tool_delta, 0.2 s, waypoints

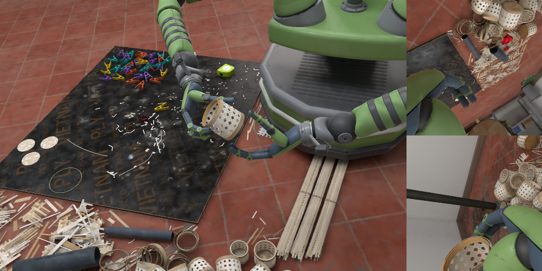R -27 620 723, 71 -13 -69, -58 46 -67, 83, tips 8 -7 146, 24 91 144, 6 92 145. L 33 672 704, -90 -40 16, 41 -91 0, 116, tips 15 24 142, 23 -106 144, 6 -107 144. Camera 1101, -7 69 72, 99 11 0

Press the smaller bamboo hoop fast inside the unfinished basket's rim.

R500499500500500500485t503531504i498468495m500483498 L498503506501503500501t500501500i500501500m500501500
